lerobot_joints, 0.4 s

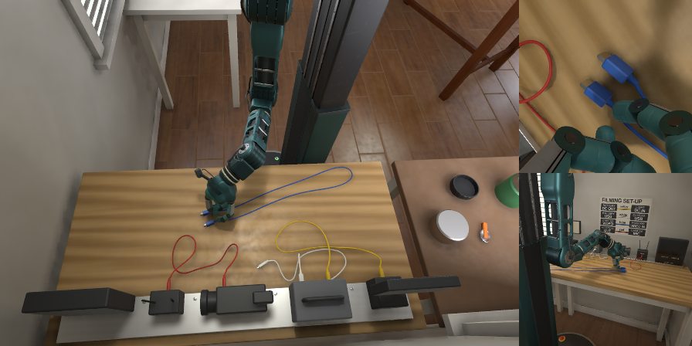R joints -70 -10 114 -47 -60 -109, 294 311 44, 29 34 -89, -92 -16 -36, 24, tips 0 29 106, 14 8 153, -14 8 152. Torso joints 725. Base. Camera 255 649 967, -12 -44 -89, -98 20 3
{"j1.pos": -69.8, "j2.pos": -10.3, "j3.pos": 113.9, "j4.pos": -47.5, "j5.pos": -60.3, "j6.pos": -109.3, "grip.pos": 16, "thumb_x.pos": 0.0, "thumb_y.pos": 29.2, "thumb_z.pos": 106.5, "index_x.pos": 14.0, "index_y.pos": 8.1, "index_z.pos": 152.5, "middle_x.pos": -13.9, "middle_y.pos": 8.1, "middle_z.pos": 152.4, "t1.pos": 725.1, "forward.pos": 0.0, "left.pos": 0.0, "turn_left.pos": 0.0}

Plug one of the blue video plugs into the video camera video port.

{"j1.pos": -68.9, "j2.pos": -8.5, "j3.pos": 107.3, "j4.pos": -49.6, "j5.pos": -57.0, "j6.pos": -105.3, "grip.pos": 16, "thumb_x.pos": 0.0, "thumb_y.pos": 29.2, "thumb_z.pos": 105.9, "index_x.pos": 13.8, "index_y.pos": 8.1, "index_z.pos": 152.5, "middle_x.pos": -13.7, "middle_y.pos": 7.6, "middle_z.pos": 151.5, "t1.pos": 725.1, "forward.pos": 0.0, "left.pos": 0.0, "turn_left.pos": 0.0}
